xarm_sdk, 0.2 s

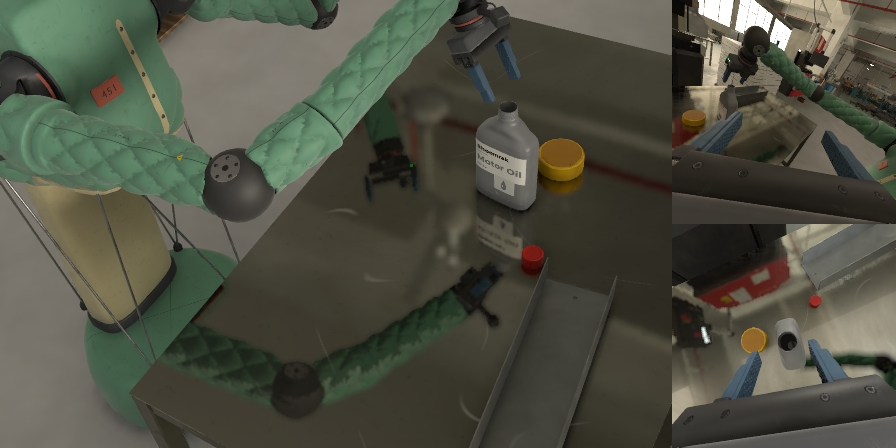R 866 242 1122, 47 -8 -88, -17 -99 0, 66. L 475 450 1237, 54 -83 -13, -82 -55 17, 110. Camera 1382 -903 2141, -43 53 -73, 84 53 -12
right.set_servo_cartesian([866.0, 242.2, 1121.6, -179.9, -28.4, -9.8])
right.set_gripper_position(510)
left.set_servo_cartesian([474.7, 450.1, 1237.0, 127.0, -77.5, -3.6])
left.set_gripper_position(850)

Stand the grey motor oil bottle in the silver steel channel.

right.set_servo_cartesian([866.3, 243.6, 1121.6, -179.8, -28.3, -9.8])
left.set_servo_cartesian([475.2, 451.1, 1236.9, 126.9, -77.6, -3.6])
